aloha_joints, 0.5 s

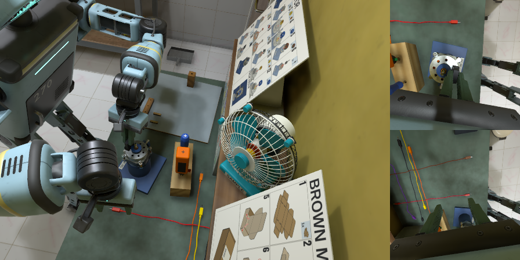R joints 142 50 -112 85 -71 95 -71, 529 -347 290, 0 -1 -100, -97 -24 0, 58. L joints 111 3 -83 89 92 -86 -10, 433 -99 184, -2 -19 -98, -100 9 0, 11. Torso joints 453. Base. Camera 728 -528 943, -11 58 -81, 95 30 9
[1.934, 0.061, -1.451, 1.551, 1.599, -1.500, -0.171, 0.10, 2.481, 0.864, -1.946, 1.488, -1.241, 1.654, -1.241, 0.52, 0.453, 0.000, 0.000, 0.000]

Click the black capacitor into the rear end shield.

[1.912, 0.056, -1.465, 1.539, 1.584, -1.487, -0.179, 0.06, 2.480, 0.863, -1.946, 1.483, -1.241, 1.654, -1.246, 0.52, 0.452, 0.000, 0.000, 0.000]
